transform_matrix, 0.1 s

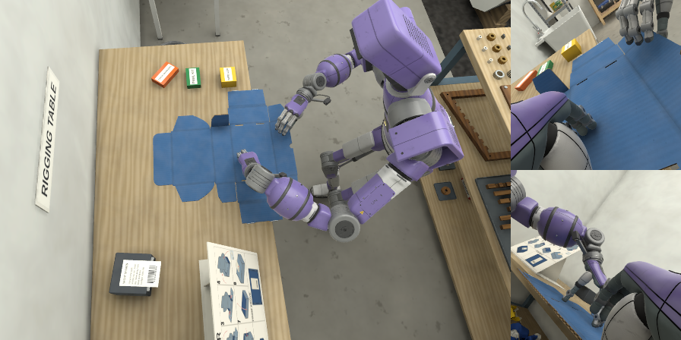R 377 -58 894, 49 55 -68, 45 50 74, 45, tips 16 15 124, 21 75 125, 4 75 125, -12 76 122. L 524 84 875, 1 -2 -100, -17 99 -2, 95, tips 16 10 124, 21 -101 125, 4 -100 124, -12 -102 122. Base. Camera 647 597 2108, -10 -38 -92, -99 12 6
right matrix: -0.744 0.454 0.489 0.377 0.668 0.500 0.551 -0.058 0.006 0.737 -0.676 0.894; gripper: 0.045; thumb: 0.016 0.015 0.124; index: 0.021 0.075 0.125; middle: 0.004 0.075 0.125; ring: -0.012 0.076 0.122
left matrix: -0.986 -0.169 0.013 0.524 -0.169 0.985 -0.023 0.084 -0.009 -0.024 -1.000 0.875; gripper: 0.095; thumb: 0.016 0.010 0.124; index: 0.021 -0.101 0.125; middle: 0.004 -0.100 0.124; ring: -0.012 -0.102 0.122
base: 0.000 0.000 0.000

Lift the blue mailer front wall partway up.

right matrix: -0.740 0.480 0.471 0.397 0.672 0.526 0.521 -0.057 0.002 0.702 -0.712 0.924; gripper: 0.031; thumb: 0.015 0.019 0.124; middle: 0.004 0.074 0.125; ring: -0.012 0.075 0.122
left matrix: -0.985 -0.170 0.000 0.523 -0.170 0.985 -0.010 0.086 0.002 -0.010 -1.000 0.863; gripper: 0.092; thumb: 0.014 0.005 0.125; middle: 0.003 -0.102 0.126; ring: -0.012 -0.101 0.122
